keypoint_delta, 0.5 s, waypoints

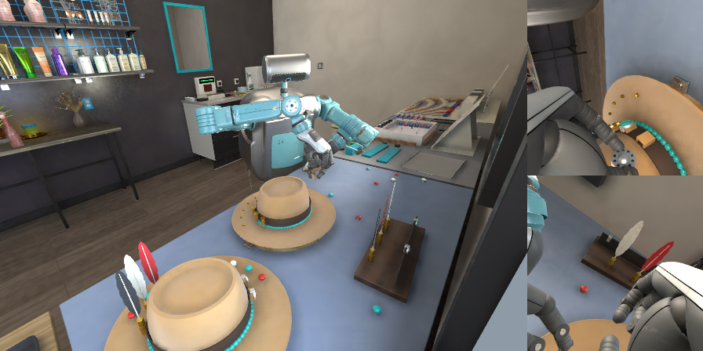R 168 340 747, 2 98 18, 68 12 -73, 8, tips 17 31 106, 18 63 108, 6 43 74. L 168 393 791, -40 62 -67, 71 -25 -65, 10, tips 16 -30 124, 15 -65 125, 7 -45 63. Base. Camera 1320, -3 44 90, 100 6 0

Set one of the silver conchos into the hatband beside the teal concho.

R480518491484494516482502505t500500500i500500500m500500500 L464538509492496503507494490t501485495i502514496m500500500 B500500500
